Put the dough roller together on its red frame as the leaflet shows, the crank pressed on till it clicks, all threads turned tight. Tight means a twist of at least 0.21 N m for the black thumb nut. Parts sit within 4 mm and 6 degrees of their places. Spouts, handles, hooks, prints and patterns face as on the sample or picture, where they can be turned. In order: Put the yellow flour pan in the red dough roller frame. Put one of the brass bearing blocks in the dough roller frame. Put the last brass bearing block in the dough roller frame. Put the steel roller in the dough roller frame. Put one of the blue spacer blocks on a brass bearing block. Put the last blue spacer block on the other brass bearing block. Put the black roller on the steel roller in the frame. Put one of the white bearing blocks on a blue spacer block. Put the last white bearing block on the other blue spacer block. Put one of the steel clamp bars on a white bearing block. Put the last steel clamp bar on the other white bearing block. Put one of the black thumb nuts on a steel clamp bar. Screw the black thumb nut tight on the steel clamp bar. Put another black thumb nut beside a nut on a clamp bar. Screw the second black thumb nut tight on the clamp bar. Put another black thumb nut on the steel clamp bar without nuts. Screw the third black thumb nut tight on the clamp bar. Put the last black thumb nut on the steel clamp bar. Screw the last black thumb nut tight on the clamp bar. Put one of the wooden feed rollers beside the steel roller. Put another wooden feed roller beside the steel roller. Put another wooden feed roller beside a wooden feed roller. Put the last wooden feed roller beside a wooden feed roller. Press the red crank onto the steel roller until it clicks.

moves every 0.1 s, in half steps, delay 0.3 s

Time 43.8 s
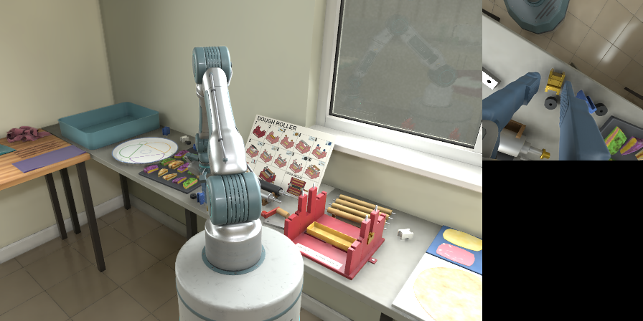C526 R467704577500600500411500545039e479558529

R503502496
R503500496500500500500
R501498497
hold
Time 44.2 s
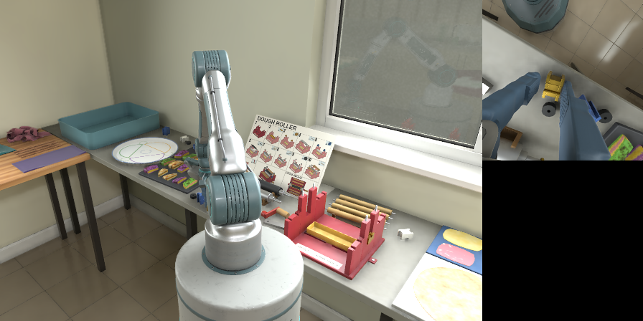C526 R467709577500600500411500546037e478560532

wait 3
R501490497
R504480496
R518464491500502500500
R532452484
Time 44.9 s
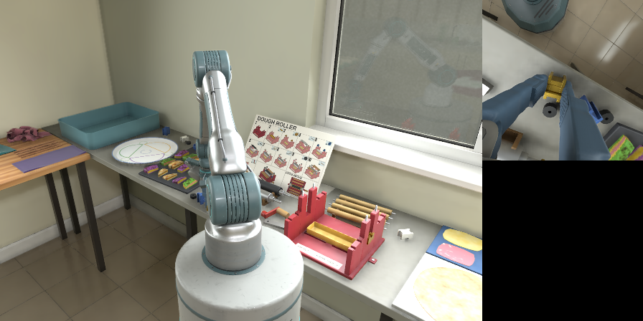C526 R467709577500600500411500546027e478560532

R549442477500504500500
R565436473500506500500
R576438469499506498500
R582440466499506498500
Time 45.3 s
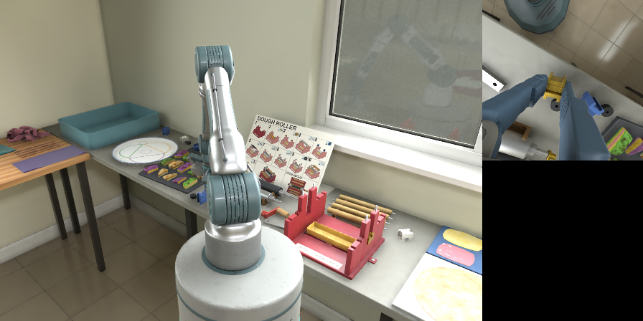C526 R471703575500600500411500546027e481555528

R584442466499506498500
R586444464499506498500
R585446463499506498500
R586446464501504497500
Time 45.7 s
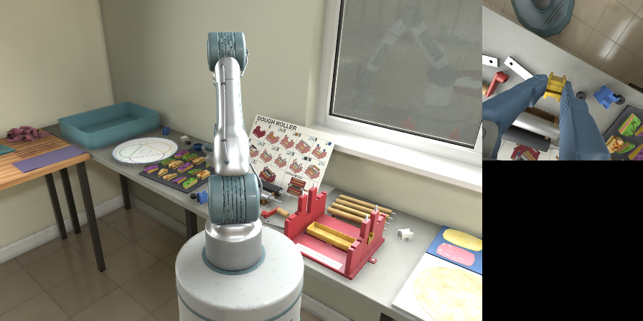C526 R487690569499600501414499550027e492545517

R586444465501504497500
R586444464499506498500
R587446465499506498500
R588446466499506498500
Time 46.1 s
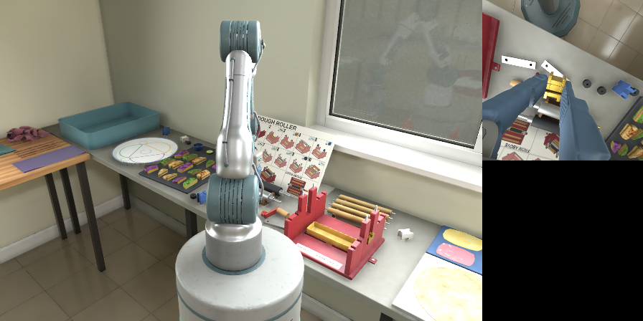C526 R506678562500600501416499554027e501537505

R589448463499506498500
R590450464499506498500
R590458465499506498500
R591468465499508498500
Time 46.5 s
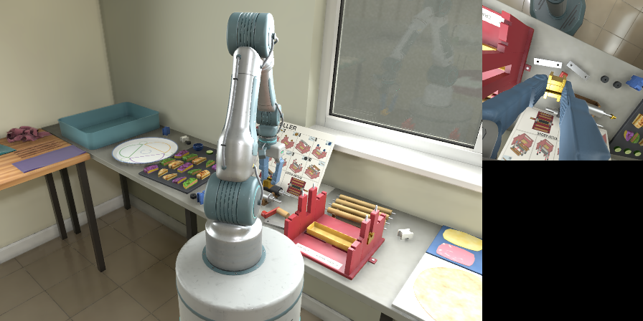C526 R525667555499600501418499557027e507532493

R583488467500508497500
R572508472500506497500
R552526478499506498500
R533534486499504498500
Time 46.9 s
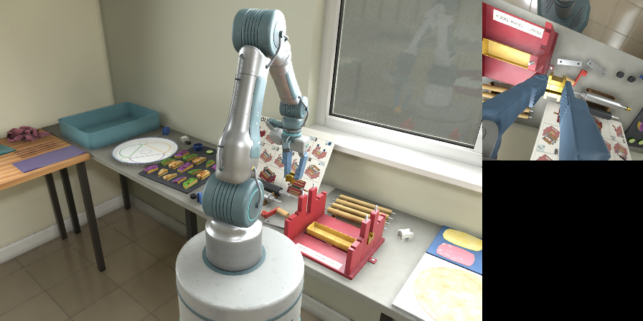C526 R545658548499600501421499562027e512529485

R515526493
R505514496
R500504497
R500502497
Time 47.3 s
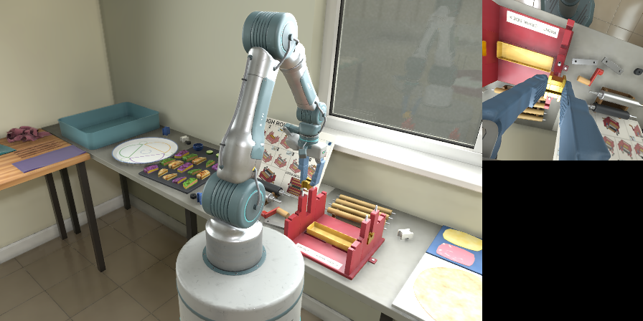C526 R557663543500600501424499565027e518531487

R500498497500502500500
hold
hold
hold
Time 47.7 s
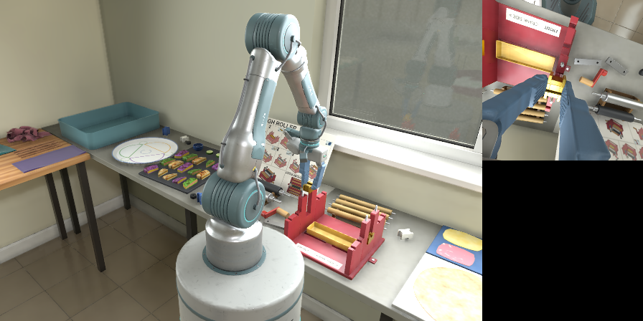C526 R557666543500600501424500565027e519532488

R496496495
hold
R496500495
R497506497
R500512497
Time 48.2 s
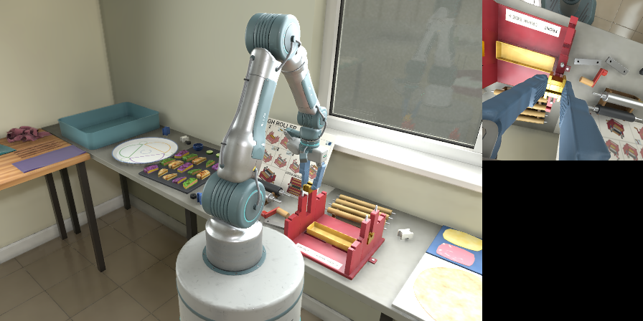C526 R557666543500600501424500566027e519532488

R502512499
hold
hold
R499496496
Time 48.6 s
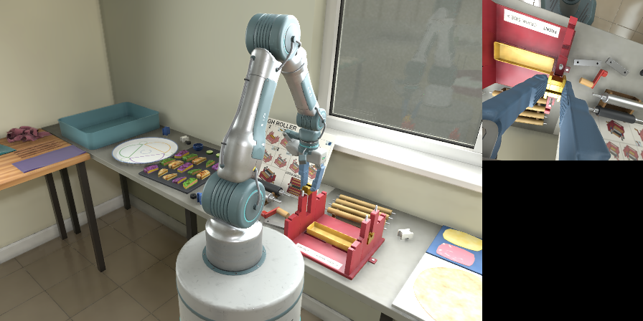C526 R557668543500600501424500566027e520533489

hold
R500498497
R500504497
R500510497
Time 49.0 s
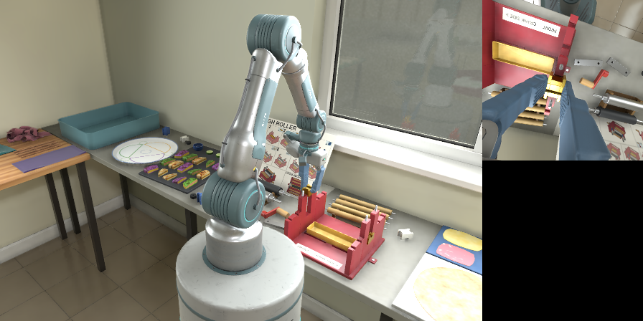C526 R557669543500600501424499565027e520533490

R500522497
R500532497
R500544497
R500552497
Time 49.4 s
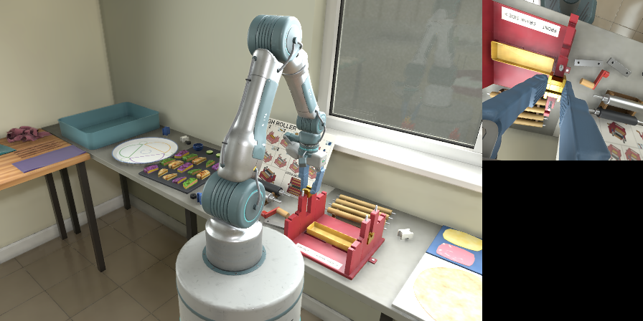C526 R557670543500600501424499565027e521534491

R499554498
R499550498500502500500
R500540497
R500528497
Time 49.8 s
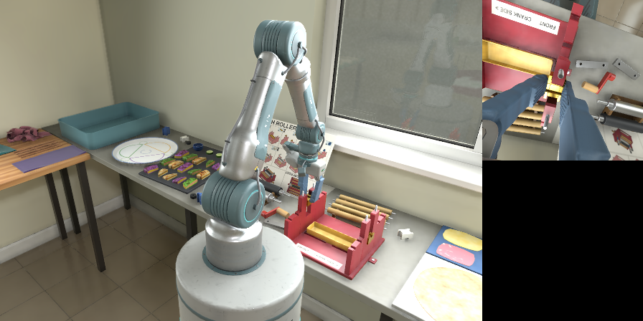C526 R557680543500600501424499565027e525538497

R500514497
R500506497501500502510
R499502498501500502507
hold
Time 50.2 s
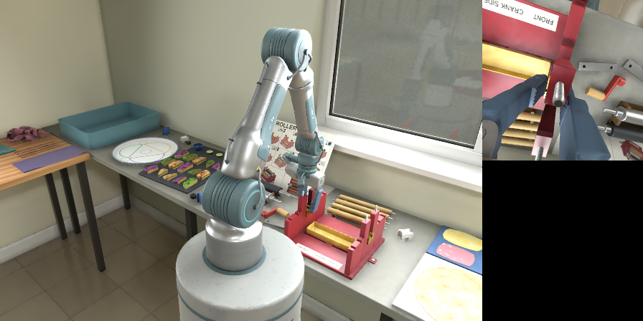C526 R557690543500600501425499566027e530542503

R497498500
hold
hold
hold
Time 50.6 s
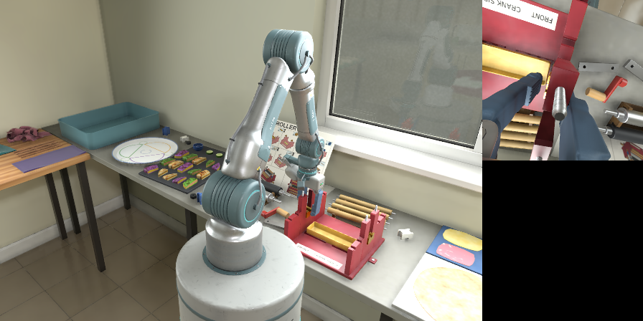C526 R557691543499600501425498566034e531543504

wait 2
R499488496
R499476496
R500454497
R500434497
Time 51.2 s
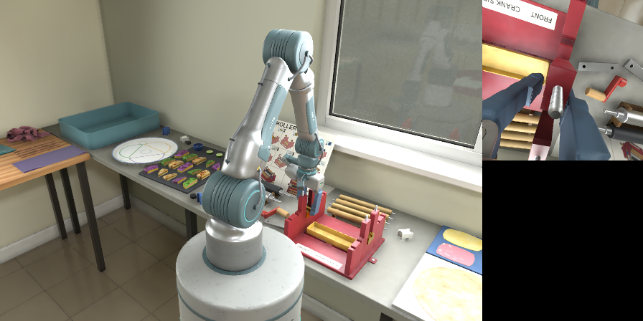C526 R557691543499600501425499566034e531543504

R499412499
R496400501500502500500
R488406513499512499500
R479424530497524500500
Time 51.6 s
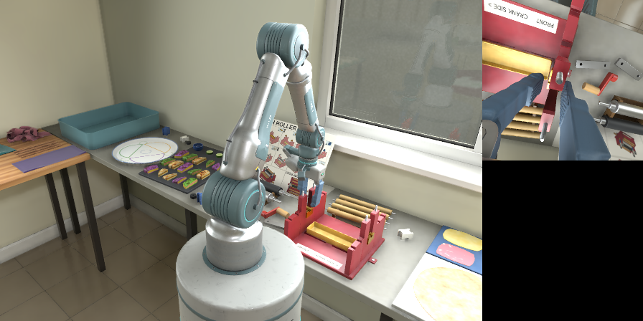C526 R557680543499600502425498566034e526538498

R466454552499538501500
R457486566499550501514
R448516574500558500500
R445536581500562500500
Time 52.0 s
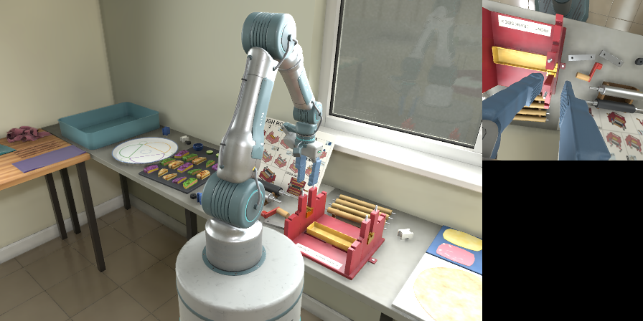C526 R553661548500600501434499575034e517532488

R444544582502562501500
R445544582502562501500
R444544582502564500500
R443546582502564500500
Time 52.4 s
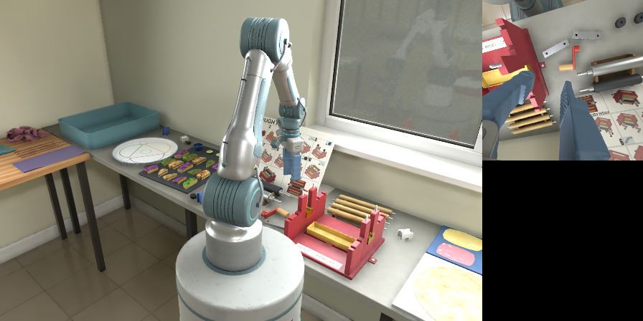C526 R542666565500600500473500596048e515535499

R443546581502562500500
R446546580502560500500
R449550575502558499500
R455554567503552501500
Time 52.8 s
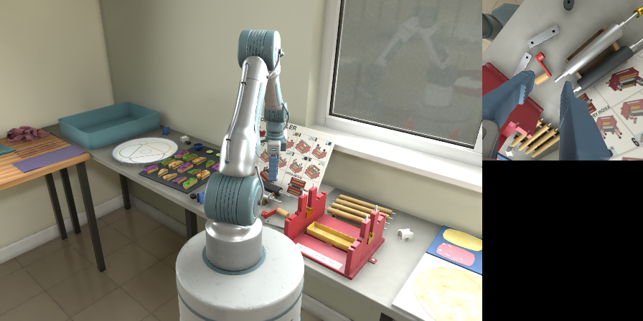C526 R530676584500600499520500598048e513545515

R467552550503538501500
R478546533503526501500
R489530515503514500500
R495516504
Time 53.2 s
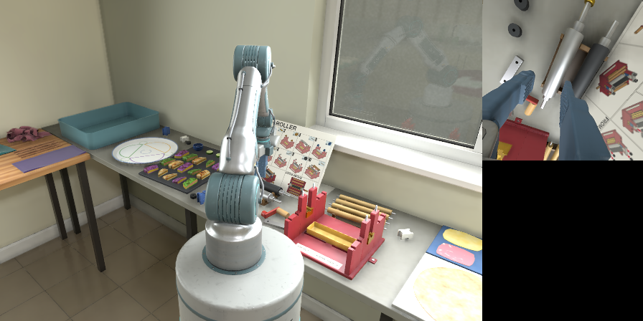C526 R520686598500600499554501584048e509556529

R499506498
R500502497
R500500497
hold
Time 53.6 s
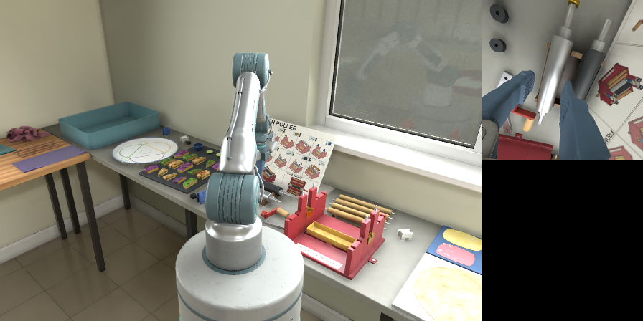C526 R517694603500600500564500577048e508563535

hold
hold
R500502497
R500508497
R500516497500502500500
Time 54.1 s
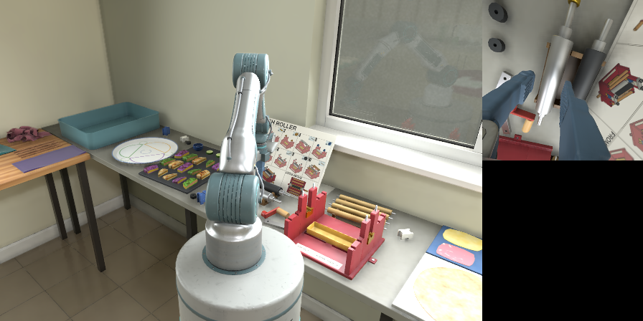C526 R517695603500600500564500577048e508563535

R499522496
R499530496
R497534497
R499530498
